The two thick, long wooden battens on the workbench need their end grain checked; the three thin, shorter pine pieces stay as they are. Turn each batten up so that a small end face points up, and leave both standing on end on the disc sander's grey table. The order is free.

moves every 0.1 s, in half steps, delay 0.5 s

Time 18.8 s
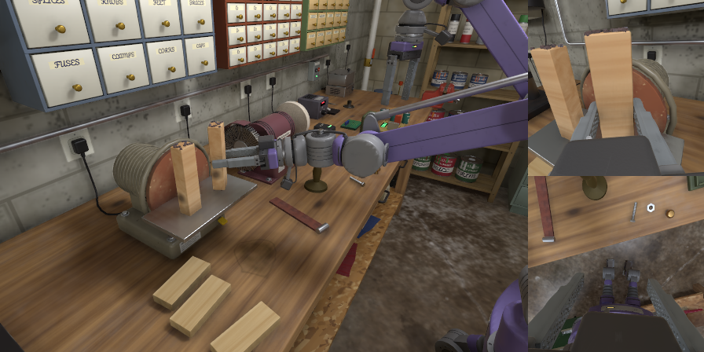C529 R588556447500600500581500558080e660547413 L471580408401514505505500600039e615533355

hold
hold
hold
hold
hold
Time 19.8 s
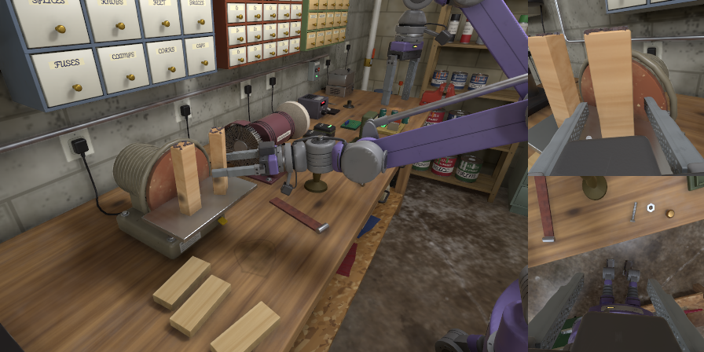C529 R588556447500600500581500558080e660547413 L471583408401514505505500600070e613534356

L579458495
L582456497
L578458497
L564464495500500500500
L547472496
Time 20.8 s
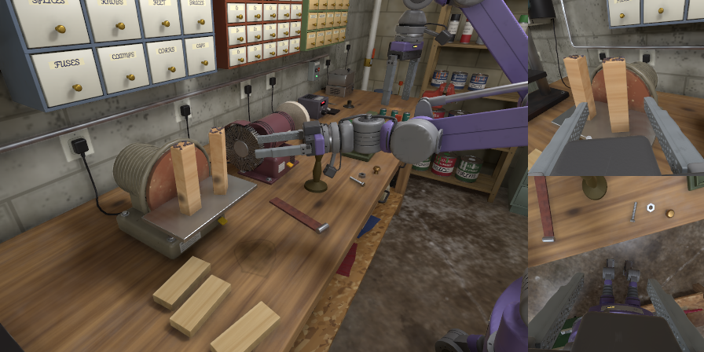C529 R588556447500600500581500558080e660547413 L497570407401514505505500600070e634529341

hold
hold
hold
hold
hold
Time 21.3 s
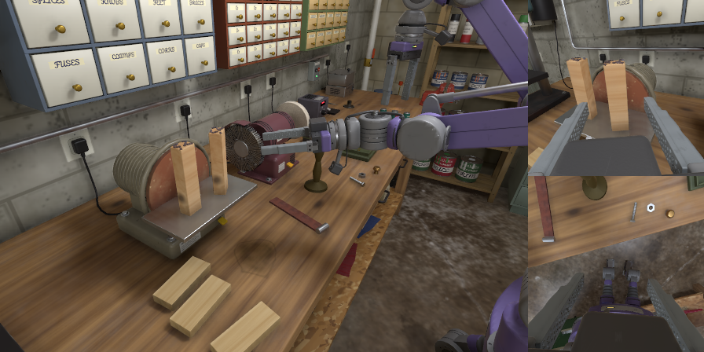C529 R588556447500600500581500558080e660547413 L499568407401514505505500600070e636529339

hold
hold
hold
hold
hold
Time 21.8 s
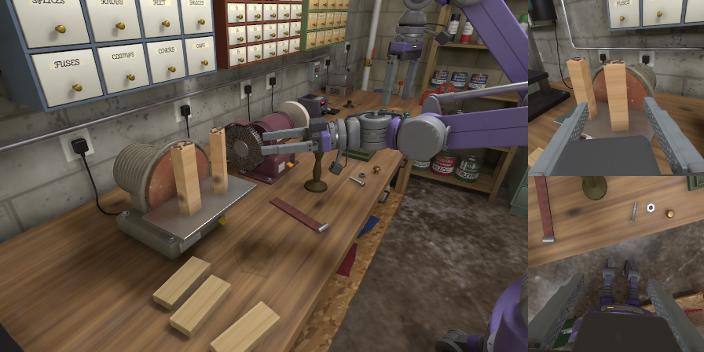C529 R588556447500600500581500558080e660547413 L499568407401514505505500600070e636529339

hold
hold
hold
hold
hold
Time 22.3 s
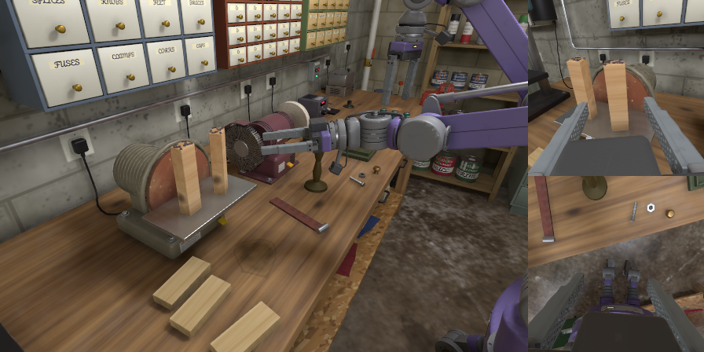C529 R588556447500600500581500558080e660547413 L499568407401514505505500600070e636529339

hold
hold
hold
hold
hold
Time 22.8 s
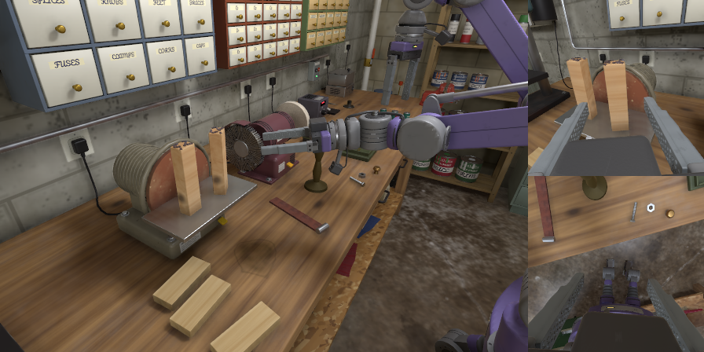C529 R588556447500600500581500558080e660547413 L499568407401514505505500600070e636529339

done
